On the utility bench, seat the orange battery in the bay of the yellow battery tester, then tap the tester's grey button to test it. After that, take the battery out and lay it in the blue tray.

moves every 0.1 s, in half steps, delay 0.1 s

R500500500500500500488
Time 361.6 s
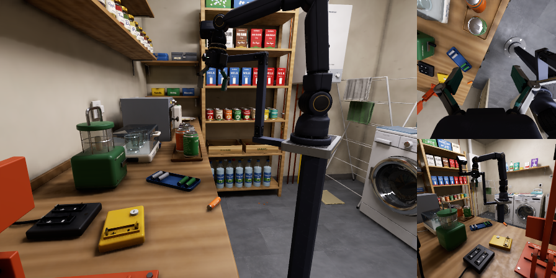C514 R503499443486599504585510552096e582430422

R500504487
R501510469501502502478
R501520443499506506500
R502530418497510510469
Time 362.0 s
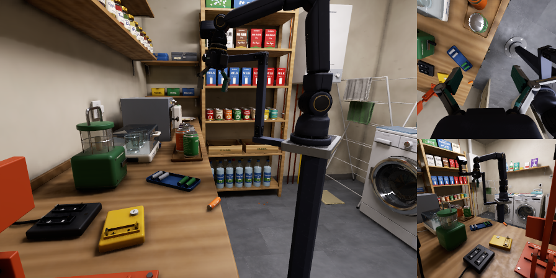C514 R503501438485599504586511550096e583430421

R501538408495514516500
R501540408492518519467
R501540410486522518500
R502542415482524519475
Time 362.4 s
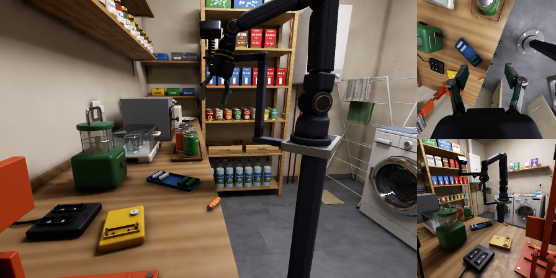C514 R504509418474596502589523539069e589429420

R504544418478524520500
R504546421475526517485
R501548423471528512500
R501550426469528509486
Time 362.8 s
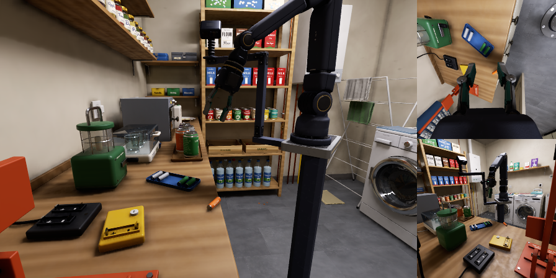C514 R505519400461592493590540516042e590429419

R502552428471528502500
R500554429474530495491
R499554430479532489500
R500556434486532478500
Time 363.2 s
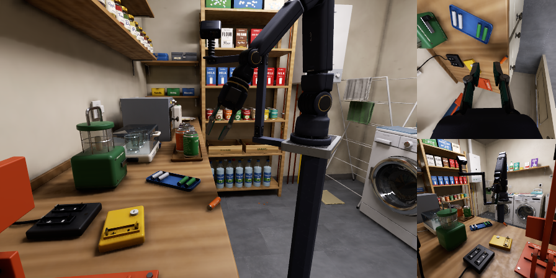C514 R505531384458589484591540487028e581430416

R497556441495532471500
R497552447504532466500
R496550452510532464500
R497552457517530464500
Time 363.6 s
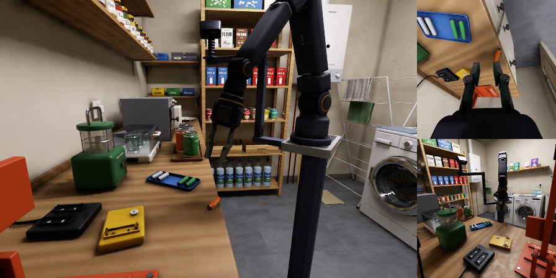C514 R504543371476597491591519463028e565435406

R497552464522524463500
R497550470526520465500
R496546475523514472500
R498544481517508479500
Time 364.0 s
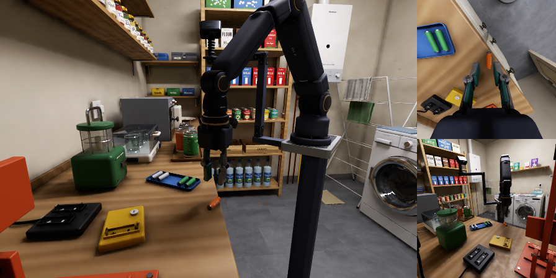C514 R504554363503599511586503449028e550447391

R500534490509504488500
R499520496
R499508498500500500500
hold
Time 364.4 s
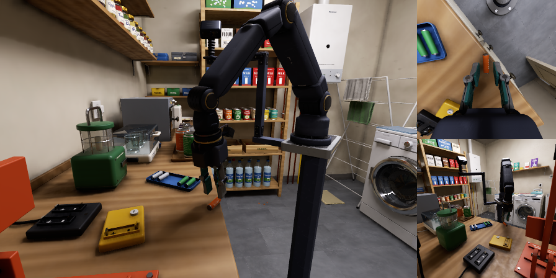C514 R503561361511598517585500447028e543456384

R498500501
hold
hold
R500506500
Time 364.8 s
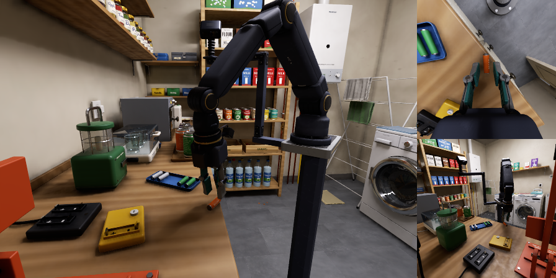C514 R503561361511598517585500447028e543456384

R500516503
R500524503
R500528503
R500522500
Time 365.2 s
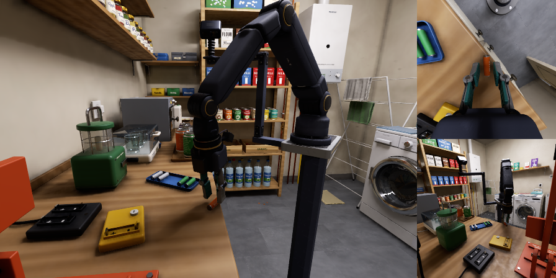C514 R503565361511598517585500447028e542458383

R500514500
R500508500
hold
hold
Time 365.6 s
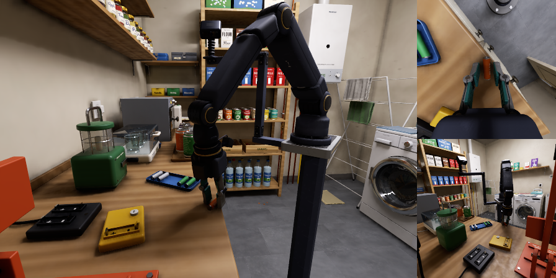C514 R503568361511598517585500447028e540460383

R500500500500498500472
hold
hold
hold
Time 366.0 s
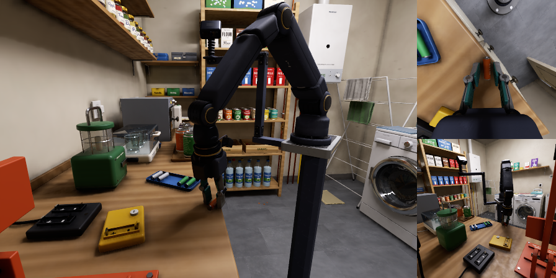C514 R503568361511598517585500448025e540460383

hold
hold
hold
hold
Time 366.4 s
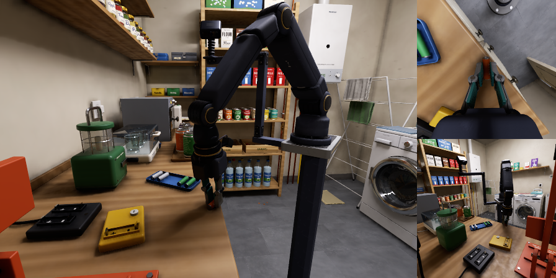C514 R503568361511598517585500447013e540460383

hold
hold
R499484498
R496470498500498500500
R489462493494486505500
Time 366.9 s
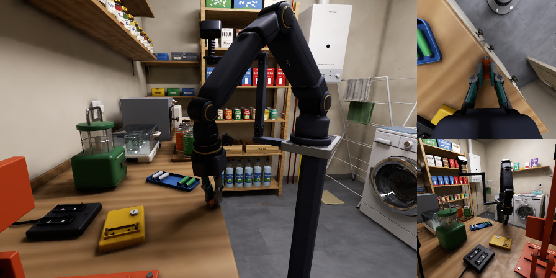C514 R503565361511598517585500448013e541459383

R480460488487470510500
R476468486482460516500
R475476484477454523500
R474482482477452526500
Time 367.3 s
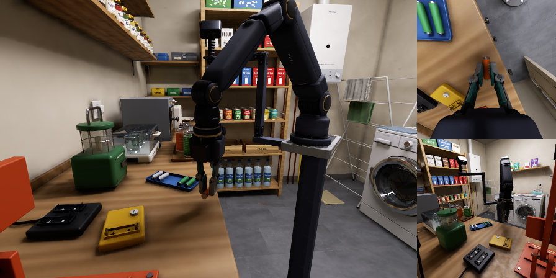C514 R499558359498600508595504469013e544453387

R474486482481454528500
R471488482485454529500
R470488481489452531500
R468490479492452532500
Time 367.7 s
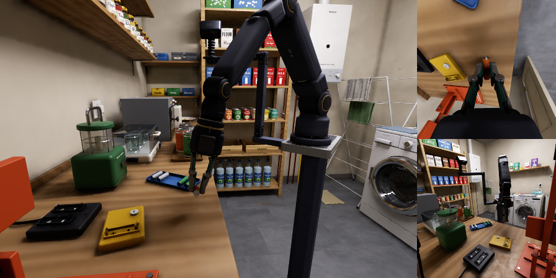C514 R492555354477597489597523504013e547448394

R466492479495452532500
R466494479501452530500
R466496479505452529500
R463496475509452528500
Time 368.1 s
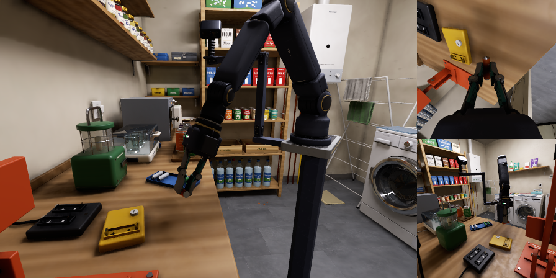C514 R485553349462589476581545538013e546447396

R462496474516452523500
R459496474520452520500
R459498476524452517500
R460500475527452512500
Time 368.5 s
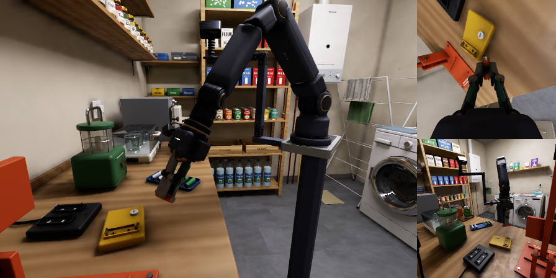C514 R476552344457586471552549570013e542451395

R462500474529452508500
R462500474531452507500
R463502475531452504500
R464502477532450498500
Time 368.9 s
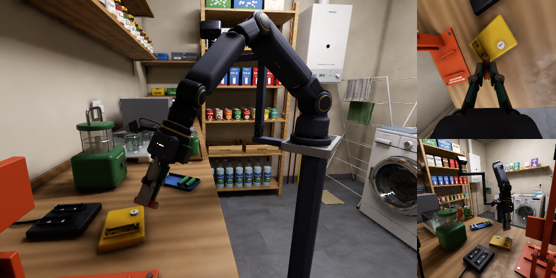C514 R468553338462589477519532593013e532459398

R464504477532450495500
R468508479531452491500
R472510481530454489500
R479512486523464490500
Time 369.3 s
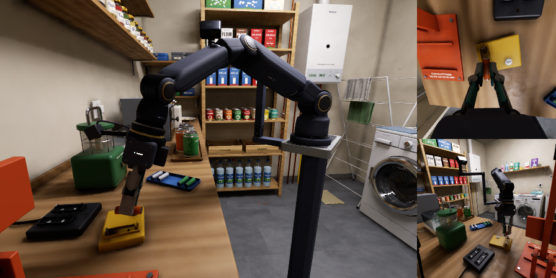C514 R460554333474596487483509598013e523474395

R487512490517474492500
R492512496508486497500
R496510498
R497506500500500500500
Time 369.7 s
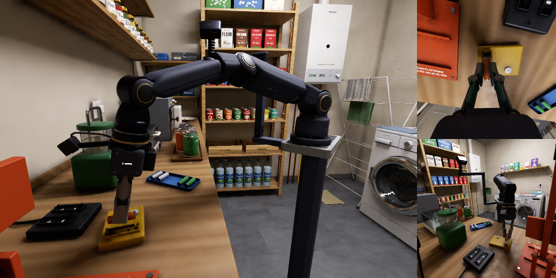C514 R458557331480598493468500595013e521487387

hold
hold
hold
R501502502
R501508502
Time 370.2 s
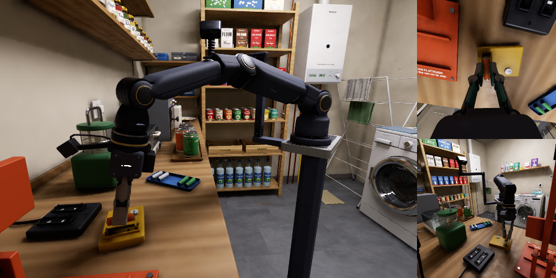C514 R458557331481598493468500595013e521488387

R501510502
R500512500
R500510500
R500510500501500502500
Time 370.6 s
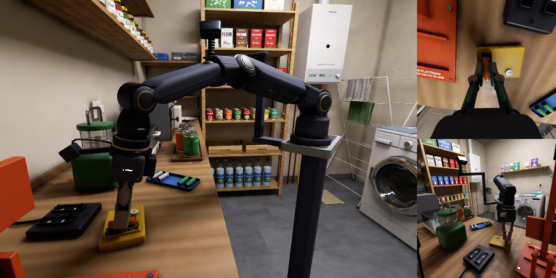C514 R458560331481598493468500595013e521488387

R500512500
R500514500
R500512500
hold
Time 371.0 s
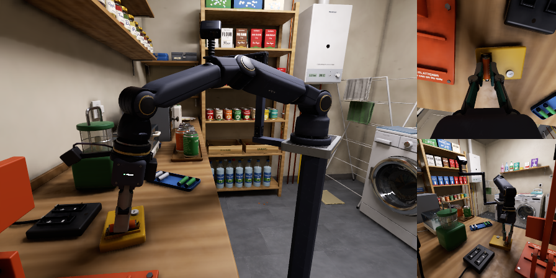C514 R458561331480598493468500595013e521489387

hold
R500502500
R500500500500500500510
R500498500500500500508
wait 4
R500498500
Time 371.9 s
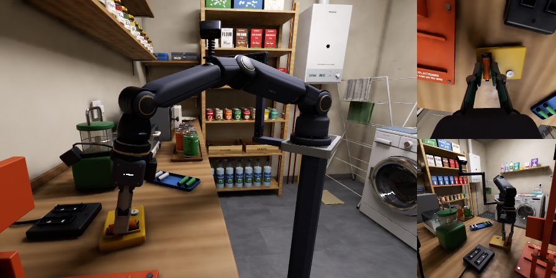C514 R458561331480598494468500595021e521489387

R493486498
R485474494500500500479
R489482496
hold
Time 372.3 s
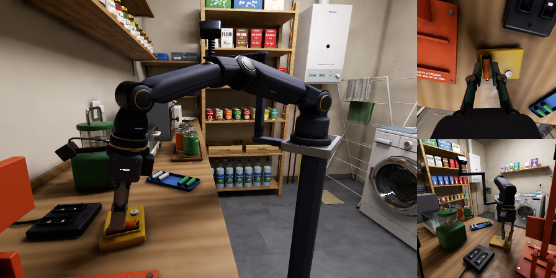C514 R456558331480598493468500595018e521490385

hold
hold
hold
hold
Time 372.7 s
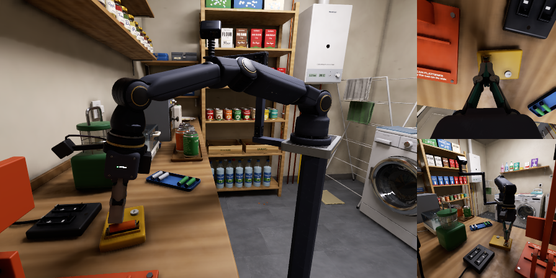C514 R456557330480598494468500595000e521490385

R500510500
R500520500
R498520501
R498518501
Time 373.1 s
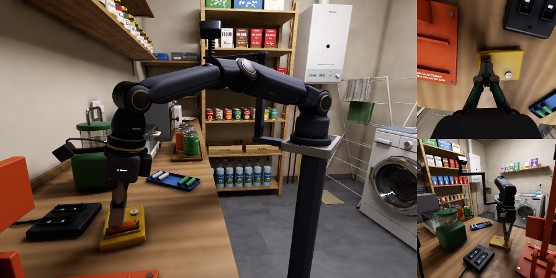C514 R456559330480598493468500595000e521491385

hold
R500510500
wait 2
R500500500
R500490503
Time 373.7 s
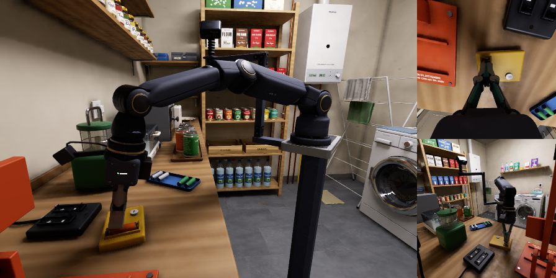C514 R456560331480598494468500595000e521492385

R501478517497500510500
R501474534493500521500
R504480545491500527500
R507492545491500530500
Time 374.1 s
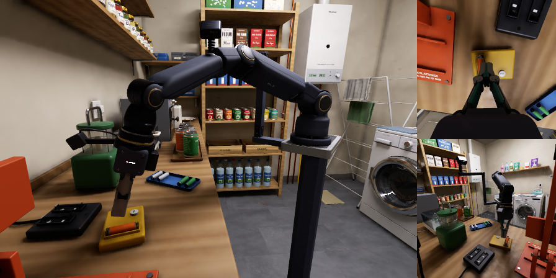C514 R456556336469595490468499595000e521481391

R508502542489500531500
R507512538489500531500
R508522524492500522500
R506526511496500511500
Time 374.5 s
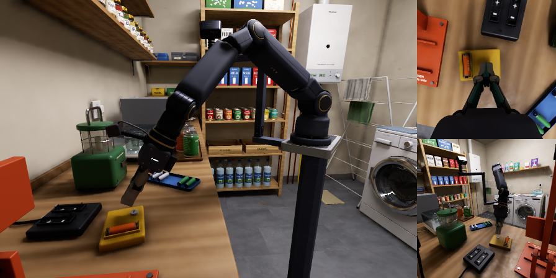C514 R457557345448584483468499595000e528465396

R502524503498500504500
R500520500
R500516500
R500512500
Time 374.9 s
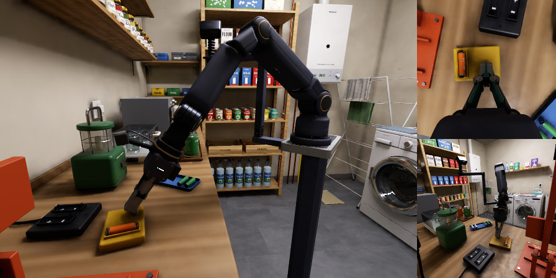C514 R457562345446582481468500595000e531465391

hold
hold
R501488494504500495513
R501470489505500486500
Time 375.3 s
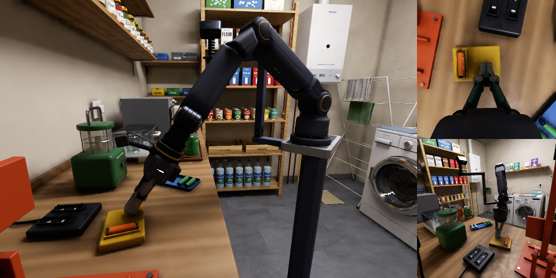C514 R457562345446582482468499595000e531465391

R501468479509500473500
R502478470515498461500
R506488465514498456500
R506494462512498457500
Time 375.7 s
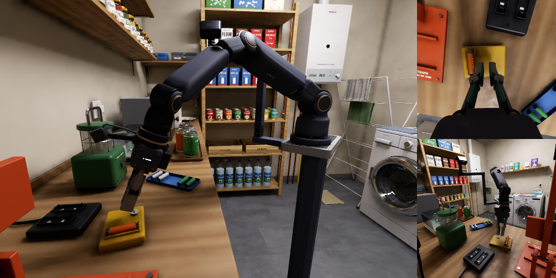C514 R458556340466594489467499595015e524471397

R507502464512498463500
R507508469509500473500
R505510481505500486500
R501508492502500496500
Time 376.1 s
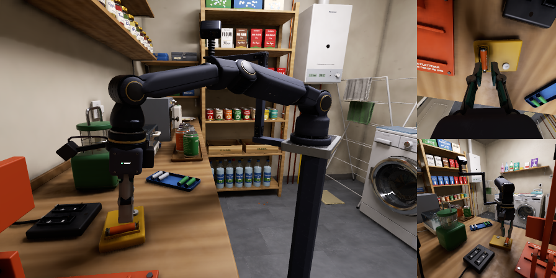C514 R460557332491600496466500594019e521492385

R498504497
hold
hold
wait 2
R500506500500502500500
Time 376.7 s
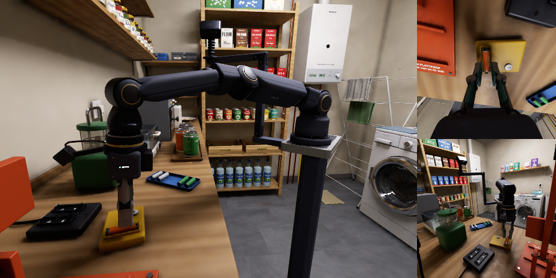C514 R460558332492600497466500594019e521496382

R500512500502502499500
R499516498
R499516498
R502512499
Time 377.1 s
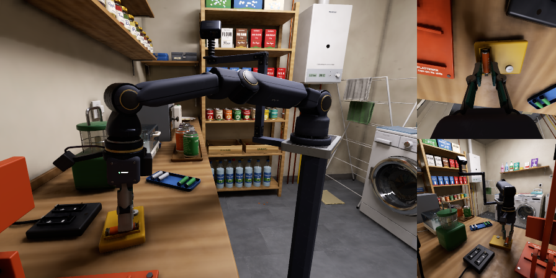C514 R460561332492600498467500594019e522498380

R500510500
R500506500
hold
hold
R500504500500500500490
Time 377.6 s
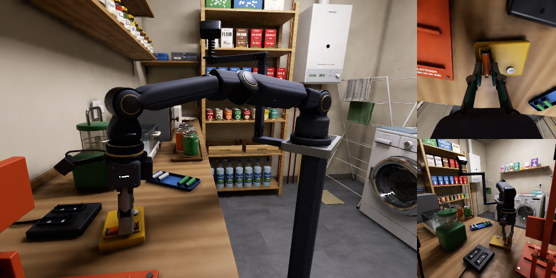C514 R460562332492600498467500594019e521499380

R500504500500500500490
R500504500500500500490
hold
R500504500500500500484
hold
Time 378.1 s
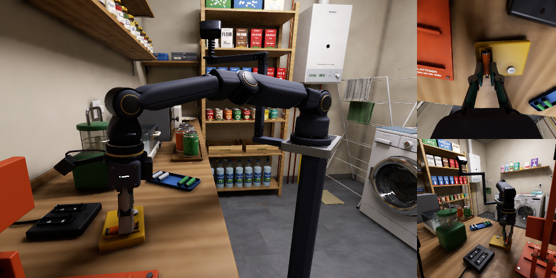C514 R460562332492600498467500595013e521499381

hold
hold
hold
hold
R500504503486500495500
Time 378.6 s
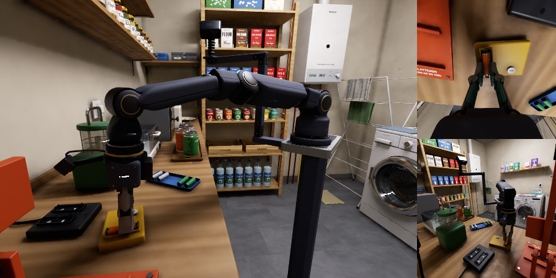C514 R460562332492600498467500595012e521499381

R498504504474500492500
R499504506468500495500
R501504504467500500500
R502502506466500509500
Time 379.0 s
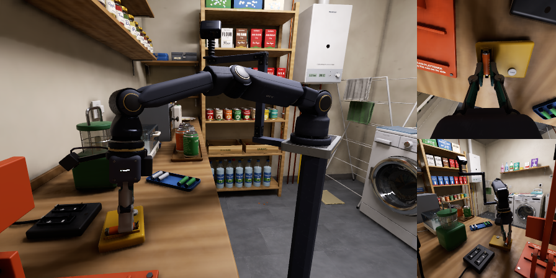C514 R459562332496598482468516593012e518493391

R502500506468502515500
R505500506474504518500
R504500505478504520500
R505502504482502519500
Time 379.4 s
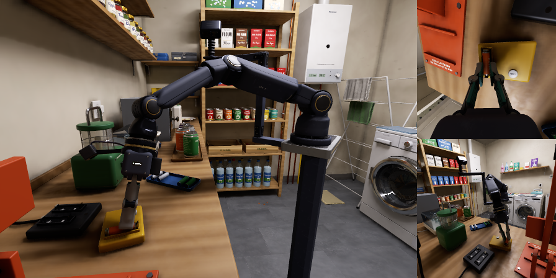C514 R460562333485590459466534588012e516484407

R502502503487502515500
R501498502491502512500
R497498500496500508500
R496490498496500505500
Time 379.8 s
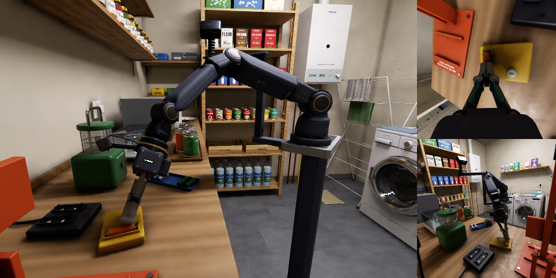C514 R460560334473583450464539584000e517478413

R496482498498502504500
R497486500
hold
hold
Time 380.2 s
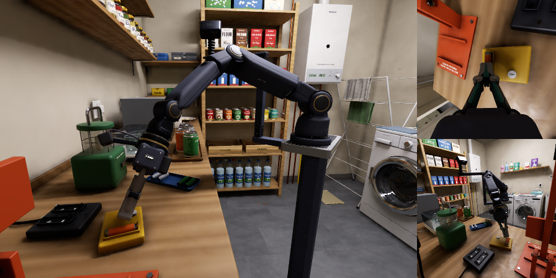C514 R459558334471581449463539584000e518476413

R499500498510500497519
R499498496521498491500
R499496493530498487500
R498500494536498487500
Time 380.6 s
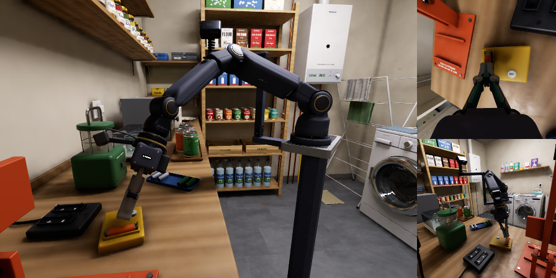C514 R459558333474586456463534587000e518477409

R498500491537498486500
R497500490537498486500
R498504491535498486500
R498504494529498488500
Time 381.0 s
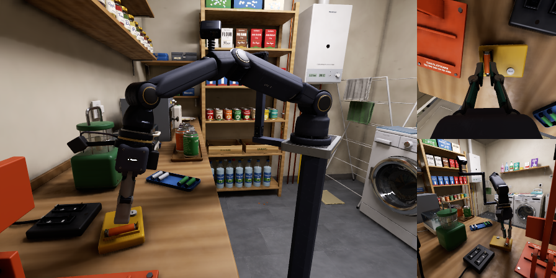C514 R458557331484597481464512593017e519484393

R500502497518500494500
R500502500510500497500
R498502501
hold
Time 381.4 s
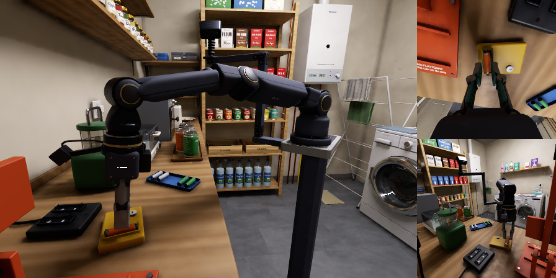C514 R459558330490599496464500593019e522497380

hold
hold
hold
R501504502
R502510503
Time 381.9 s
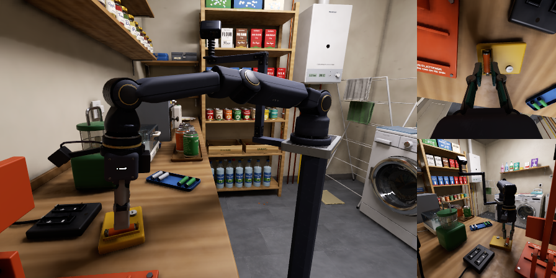C514 R459558330490599496464500593019e522498379

R500514503
R500516500
R502516499
R500512500
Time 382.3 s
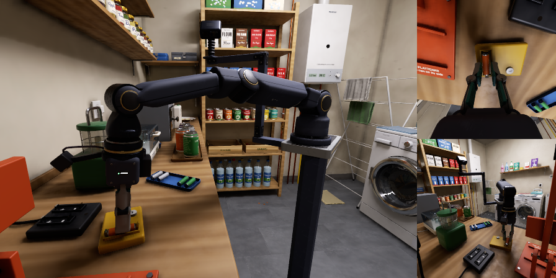C514 R459561331490599496464500593019e522498380

hold
R500504500500500500490
R500504500500500500490
R500504500500500500490
hold
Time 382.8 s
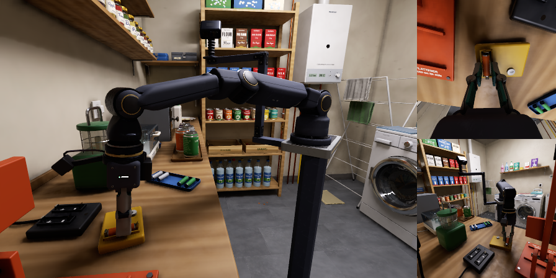C514 R459562331490599496464500593019e522498380

R500504500500500500483
hold
hold
hold
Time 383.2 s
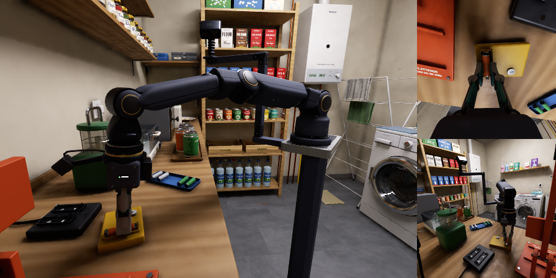C514 R459562331490599496464500593013e521498381

hold
hold
R498504501489500496500
R498504504478500492500
R498504504473500491500
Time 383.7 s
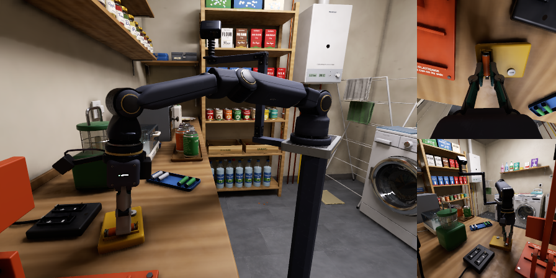C514 R459562331493599490464506593012e521497382

R498504504470500491500
R499502506468500492500
R499502506469500493500
R499500506472500494500
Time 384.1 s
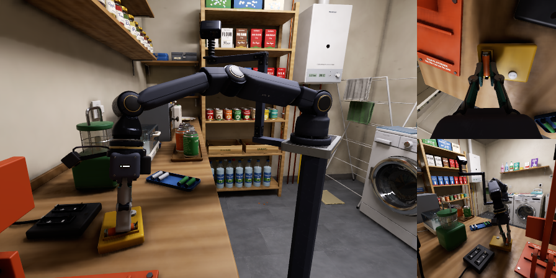C514 R458562332499595468465529589012e516494395

R500500503477500493500
R500498503486500495500
R498496501493500498510
R500496500496500498507
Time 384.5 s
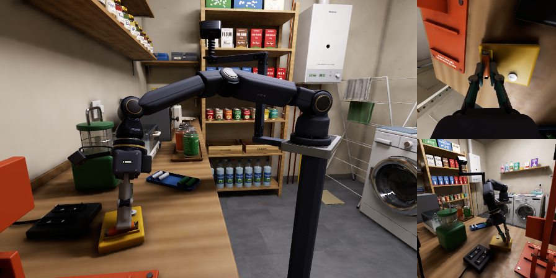C514 R458562333503589455466543584012e514494404

hold
hold
hold
hold
